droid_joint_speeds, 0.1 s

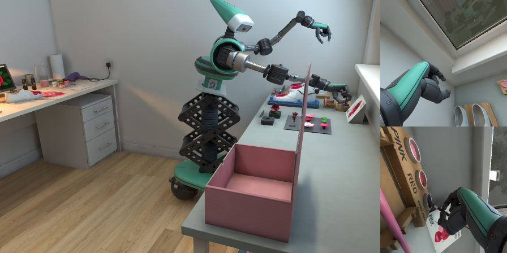R joints 86 25 -89 68 3 -71 52, 754 -223 52, 34 -67 -66, 93 12 36, 0, tips 18 35 107, 19 52 108, 7 44 66, -10 42 59, -21 40 54. L joints 99 25 -48 82 38 -86 37, 699 126 365, 35 0 -94, -94 1 -35, 13, tips 15 -27 124, 15 -67 125, 6 -43 74, -10 -40 66, -21 -39 60. Torso joints 166. Base. Camera 51 -1978 519, -10 94 -34, 99 10 -2

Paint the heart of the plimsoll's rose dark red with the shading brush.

[0.12, 0.13, 0.10, 0.25, 0.11, -0.13, -0.19, 1.00, 0.000, 0.000, 0.000, 0.000, 0.000, 0.000, 0.000, 0.000, 0.000, 0.000, 0.000, 0.000, 0.000, 0.000, 0.000, 0.00, 0.00, 0.00, 0.01, 0.00, -0.01, 0.00, 0.86, 0.000, 0.000, 0.000, 0.000, 0.000, 0.000, 0.000, 0.000, 0.000, 0.000, 0.000, 0.000, 0.000, 0.000, 0.000, 0.000, 0.000, 0.000, 0.00]
